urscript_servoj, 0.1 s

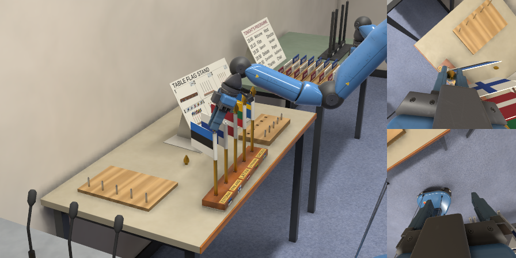R joints 20 21 95 0 -115 -20, 517 -374 1033, 0 0 -100, 0 -100 0, 94. L joints 36 30 83 -9 -90 15, 546 601 1070, 22 35 -91, 81 -59 -3, 23. Torso joints 817. Base. Camera -665 1993 1865, 63 -67 -40, -73 -68 -1
servoj([0.3447, 0.3596, 1.6526, -0.0001, -2.0101, -0.3446]) # right
rq_move(0) # right
servoj([0.6354, 0.5181, 1.4500, -0.1511, -1.5659, 0.2646]) # left
rq_move(191) # left
set_torso([0.817])
set_base([0.000, 0.000, 0.0000])

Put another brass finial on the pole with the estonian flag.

servoj([0.3418, 0.3620, 1.6497, -0.0014, -2.0099, -0.3422]) # right
servoj([0.6879, 0.5052, 1.4584, -0.0089, -1.5451, -0.0368]) # left
rq_move(255) # left
set_base([0.000, 0.000, -0.0001])
